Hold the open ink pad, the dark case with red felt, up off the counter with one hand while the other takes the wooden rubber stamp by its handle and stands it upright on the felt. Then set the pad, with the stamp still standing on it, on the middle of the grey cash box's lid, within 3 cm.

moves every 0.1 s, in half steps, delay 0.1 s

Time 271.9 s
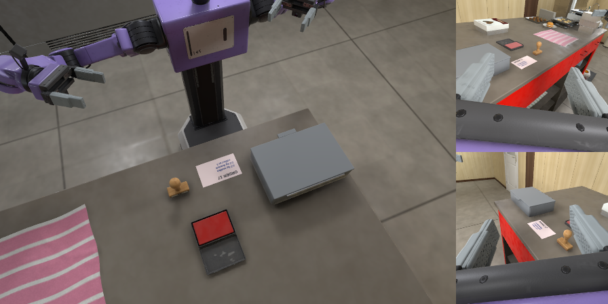C563 R415631361598507482484476404094e350679435 L541634425450507413413504550094e600680532

hold
R510504492502506500500 L493504488502498499500
R528512478506512501500 L483512469507496498500
R552524459511524505500 L469524443511494497500
R570534443515532506500 L460532420516492496500
R584540430517540506500 L450540403520490493500
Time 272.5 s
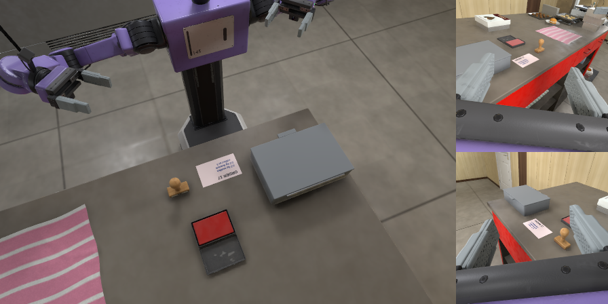C563 R422634356596510472475481405094e350679435 L537637418453512413412502548094e602672527

R591544424519544507500 L445544393523490491500
R597546419521548507500 L440546388525488492500
R599546420521548507500 L440546386525488492500
R601548420521550507500 L441546384523488491500
R599548420521550507500 L440548386523488491500
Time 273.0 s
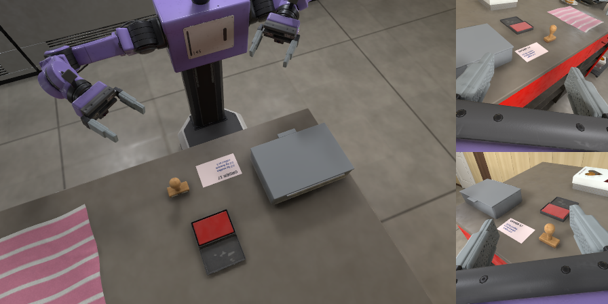C563 R442644339581522446446492416094e352670428 L525646394461530413409500541094e600647504

R600548422521550507500 L440548386523486491500
R598546422521550507500 L440548386525486492500
R598548424519550507500 L440544386523486491500
R594548421518550509500 L442544388522488493500
R592550420518548509500 L446542396520488493500
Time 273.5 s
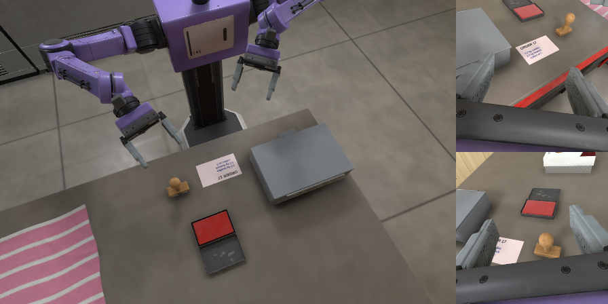C563 R462654322556536426420499439094e367651414 L512656370471547417405500533094e585632478

R589550417519546507500 L450540405520490495500
R582554411517544506500 L458538415518490494500
R575556408515540506500 L463534427516492496500
R566558403513534505500 L472532439512494495500
R554558400511528505500 L479530451509494496500
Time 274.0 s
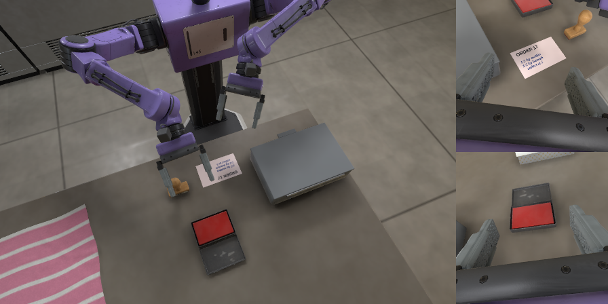C563 R479666303531548418406501466094e396640400 L503664353478559422404500527094e569630459

R543558404509524504500 L488522466507496498500
R531554409507520504500
R525550418506516501500
R518544428504514501500
R513538441504512501500
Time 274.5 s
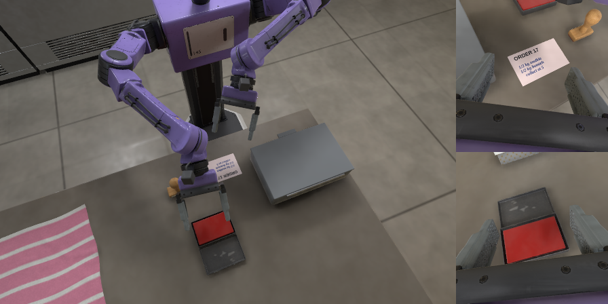C563 R486677285518554418402501479094e420648393 L501667348480562424403500525094e565631455

R508532451503512503500
R504524466503510503500
hold
R500504494500504500500
hold
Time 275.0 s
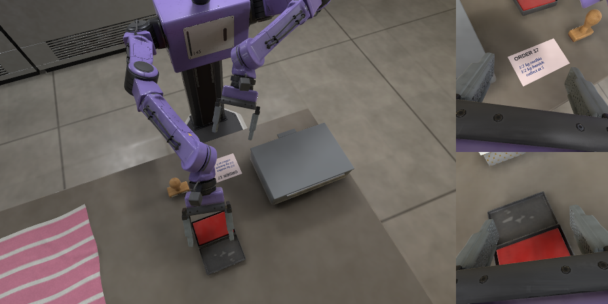C563 R487682278512556418401500485094e433656392 L501667349480562424403500525094e565631455

R498498500
hold
R501508494
R504518484
R504528483
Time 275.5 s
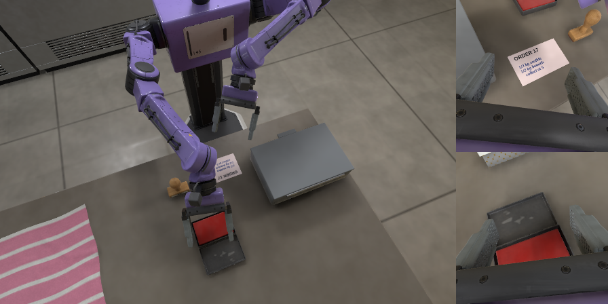C563 R487683277512556418401500485094e434657392 L501667349480562424403500525094e565631455

R506532485
R502528490
R501522496
R500512500
R500508502
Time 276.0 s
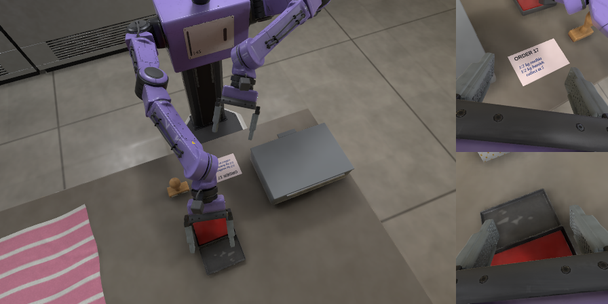C563 R488688275512556418401500485094e438662392 L501667349480562424403500525094e565631455

R505502505500496500500
R513502514500492500500 L500500500
R524500520500484500500
R530500526502476500500
R536500530504468501500
